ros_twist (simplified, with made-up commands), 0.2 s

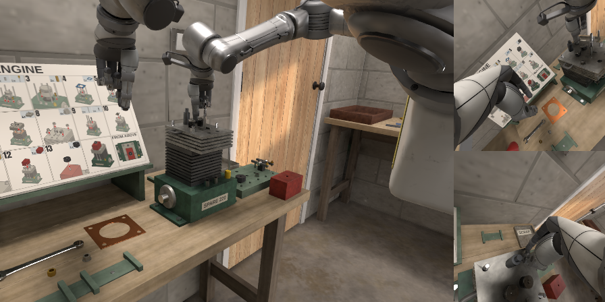R 696 -70 255, 0 0 -100, 69 -72 0, 2, tips 16 37 133, 17 64 135, 7 47 77, -11 43 69. L 595 215 332, 0 -1 -100, -96 26 0, 11, tips 15 -31 134, 17 -70 135, 7 -47 80, -11 -43 71. Base. Camera 42 512 422, 64 -71 -29, -73 -68 6

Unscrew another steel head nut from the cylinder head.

right_twist: {linear: {x: 0.002, y: 0.000, z: -0.001}, angular: {x: 0.01, y: 0.01, z: 1.77}}
right_gripper: {position: 0.000}
right_thumb: {thumb_x: 0.000, thumb_y: 0.000, thumb_z: 0.000}
right_index: {index_x: 0.000, index_y: 0.000, index_z: 0.000}
right_middle: {middle_x: 0.000, middle_y: 0.001, middle_z: -0.007}
right_ring: {ring_x: 0.000, ring_y: 0.000, ring_z: -0.010}
left_twist: {linear: {x: 0.000, y: 0.000, z: 0.000}, angular: {x: 0.00, y: 0.00, z: 0.00}}
left_gripper: {position: 0.010}
left_thumb: {thumb_x: 0.000, thumb_y: 0.000, thumb_z: 0.000}
left_index: {index_x: 0.000, index_y: 0.000, index_z: 0.000}
left_middle: {middle_x: 0.000, middle_y: 0.000, middle_z: 0.000}
left_ring: {ring_x: 0.000, ring_y: 0.000, ring_z: 0.000}
cmd_vel: {linear: {x: 0.000, y: 0.000}, angular: {z: 0.00}}
